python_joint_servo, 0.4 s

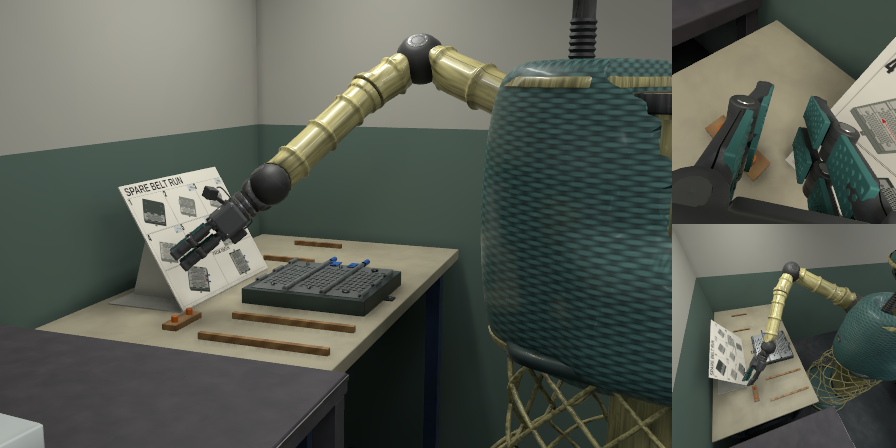R joints 113 7 53 101 37 20 92, 768 278 983, 45 65 -62, 79 -61 -6, 30. Torso joints 658. Base. Camera -523 1285 1348, 64 -74 -18, -76 -66 0
arm.servo_j([1.974, 0.128, 0.932, 1.759, 0.648, 0.342, 1.608])
arm.gripper.move(0.030)
torso.move(0.658)
base.move(0.000, 0.000, 0.000)

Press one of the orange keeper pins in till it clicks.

arm.servo_j([1.975, 0.045, 0.925, 1.732, 0.916, 0.482, 1.512])
torso.move(0.660)
